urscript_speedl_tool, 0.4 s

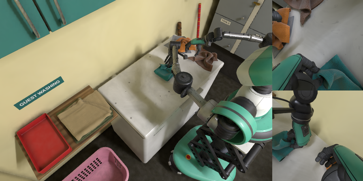R 365 905 938, -13 99 -6, -83 -8 56, 55, tips 15 12 124, 21 82 125, 4 82 125, -13 82 121, -28 84 109. L 203 996 894, -44 87 -23, -57 -47 -67, 0, tips 18 -48 121, 22 -59 126, 3 -56 125, -13 -52 122, -28 -54 109. Base. Camera 1906, -3 83 56, 100 4 0

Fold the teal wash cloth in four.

speedl(in_tool([0.000, 0.000, 0.000, 0.00, 0.00, 0.00]), a=5) # right
rq_move(110) # right
set_thumb([0.000, 0.000, 0.000]) # right
set_index([0.000, 0.000, 0.000]) # right
set_middle([0.000, 0.000, 0.000]) # right
set_ring([0.000, 0.000, 0.000]) # right
set_little([0.000, 0.000, 0.000]) # right
speedl(in_tool([0.004, -0.014, 0.005, -0.03, 0.00, 0.00]), a=5) # left
rq_move(255) # left
set_thumb([0.000, 0.000, 0.000]) # left
set_index([0.000, 0.000, 0.000]) # left
set_middle([0.000, 0.000, 0.000]) # left
set_ring([0.000, 0.000, 0.000]) # left
set_little([0.000, 0.000, 0.000]) # left
set_base([0.000, 0.000, 0.000])
